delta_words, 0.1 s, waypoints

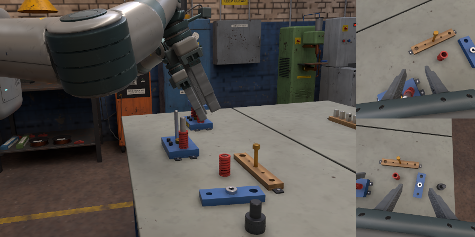R 71 146 751, 41 91 7, 16 1 -99, 78. L 75 238 1017, 44 90 -4, -9 1 -100, 56. Base. Camera 398, -1 24 97, 100 3 0

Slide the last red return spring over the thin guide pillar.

R right 24 down 10 near 78 cw 3 L right 16 down 33 near 89 cw 7 tipright 1 B500500500
